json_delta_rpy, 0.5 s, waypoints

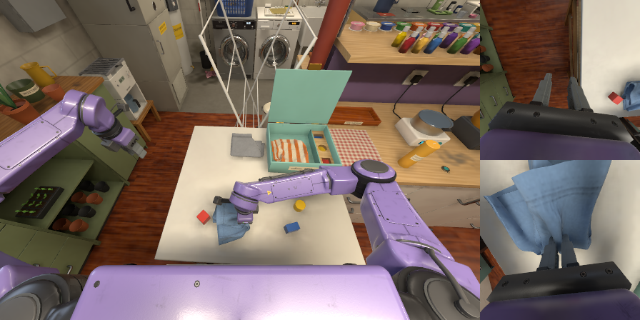R 299 -14 21, 1 1 -100, 100 4 1, 12. L 479 373 192, 13 -4 -99, -31 -95 -1, 33. Base. Head 0 55. Camera 121 0 651, 57 0 -82, 0 -100 0

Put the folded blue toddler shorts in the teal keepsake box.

{"right": {"position": {"x": 1.6, "y": -3.5, "z": 10.4}, "rotation": {"roll": -0.1, "pitch": 0.2, "yaw": -0.1}, "grip": 0.07}, "left": {"position": {"x": 1.0, "y": 0.1, "z": -0.4}}, "head": {"pan": 0.1, "tilt": 0.0}}
